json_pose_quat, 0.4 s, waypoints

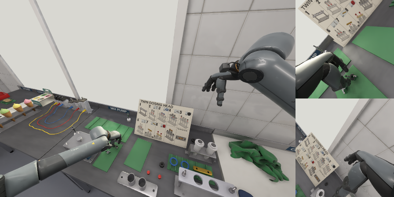R 530 -276 482, 0 0 -100, 100 0 0, 96, tips 17 -13 122, 29 106 123, 6 107 125, -18 107 121. L 557 252 35, -5 10 -99, -86 50 9, 9, tips 17 -28 124, 25 -64 125, 6 -44 75, -13 -40 67. Base. Camera 139 3 715, 83 3 -55, 4 -100 0
{"right": {"position": [0.530, -0.276, 0.482], "rotation": [0.000, -0.707, -0.707, 0.000], "gripper": 0.096, "thumb": [0.017, -0.013, 0.122], "index": [0.029, 0.106, 0.123], "middle": [0.006, 0.107, 0.125], "ring": [-0.018, 0.107, 0.121]}, "left": {"position": [0.557, 0.252, 0.035], "rotation": [0.004, -0.497, 0.866, 0.054], "gripper": 0.009, "thumb": [0.017, -0.028, 0.124], "index": [0.025, -0.064, 0.125], "middle": [0.006, -0.044, 0.075], "ring": [-0.013, -0.040, 0.067]}, "base": [0.000, 0.000, 0.000]}

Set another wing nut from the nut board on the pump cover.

{"left": {"position": [0.557, 0.252, 0.031], "rotation": [0.005, -0.497, 0.866, 0.054], "gripper": 0.006, "thumb": [0.017, -0.031, 0.124], "index": [0.025, -0.060, 0.125]}}
